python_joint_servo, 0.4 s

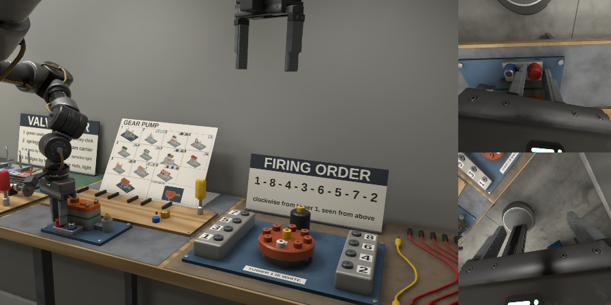R joints -31 146 41 90 -84 45 128, 499 -389 486, 0 0 -100, 0 -100 0, 110. L joints 80 36 -120 131 -66 -29 15, 327 250 36, 0 0 -100, -25 97 0, 29. Torso joints 865. Camera 36 -891 484, 60 77 -22, 79 -61 3
right.servo_j([-0.541, 2.552, 0.710, 1.570, -1.458, 0.794, 2.226])
right.gripper.move(0.110)
left.servo_j([1.403, 0.631, -2.097, 2.282, -1.161, -0.501, 0.262])
left.gripper.move(0.029)
torso.move(0.865)

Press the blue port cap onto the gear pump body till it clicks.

right.servo_j([-0.540, 2.550, 0.711, 1.572, -1.458, 0.793, 2.227])
left.servo_j([1.482, 0.627, -2.080, 2.357, -1.207, -0.439, 0.347])
